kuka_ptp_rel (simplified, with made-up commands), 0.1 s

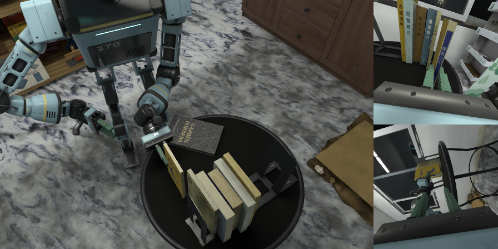R joints 66 57 -110 123 -84 -62 31, 364 -145 65, 84 54 -1, 0 -1 -100, 41. L joints 42 -11 -34 92 -59 -51 -125, 613 28 117, 97 13 -20, 13 -99 0, 10. Torso joints 374. Base. Camera 1188 -82 1100, -57 19 -80, 35 94 -3

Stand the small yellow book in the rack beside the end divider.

L: PTP_REL {A1 2.02, A2 -0.10, A3 0.80, A4 -2.79, A5 0.37, A6 0.95, A7 0.89}
L: GRIP(0.8)
